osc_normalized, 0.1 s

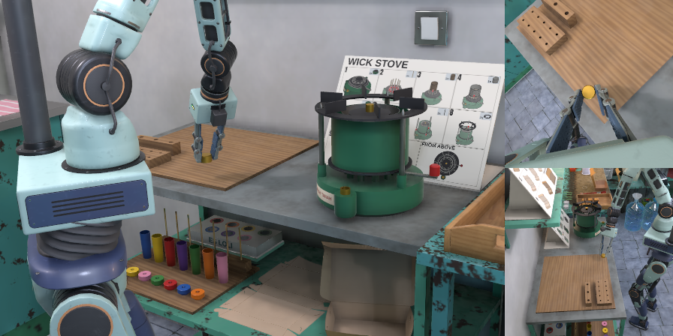R 296 341 942, -5 48 -88, 99 10 0, 30. Base. Camera -43 -1182 1408, 27 91 -31, 95 -30 -5

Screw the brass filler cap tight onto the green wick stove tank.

[0.034, -0.135, 0.025, 0.000, -0.003, -0.031, 1.00, 0.000, 0.000, 0.000]
